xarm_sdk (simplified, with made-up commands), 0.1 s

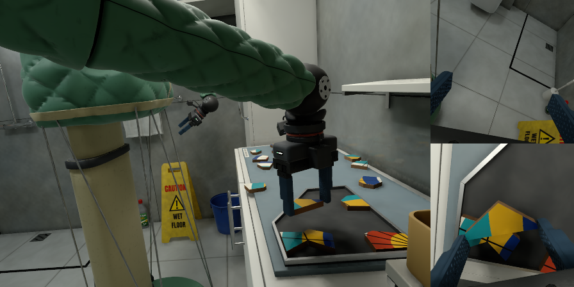R 582 -408 82, 1 0 -100, 83 56 0, 78. L 64 432 122, -82 -14 -55, -29 94 20, 110. Camera 515 -877 305, -20 96 -20, 98 18 -11
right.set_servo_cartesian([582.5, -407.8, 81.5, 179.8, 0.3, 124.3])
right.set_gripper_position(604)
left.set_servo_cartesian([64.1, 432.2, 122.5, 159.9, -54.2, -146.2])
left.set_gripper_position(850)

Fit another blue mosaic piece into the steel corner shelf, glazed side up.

right.set_servo_cartesian([578.4, -463.5, 76.5, 179.9, 0.3, 107.9])
right.set_gripper_position(531)
left.set_servo_cartesian([64.0, 432.3, 122.4, 160.0, -54.2, -146.2])
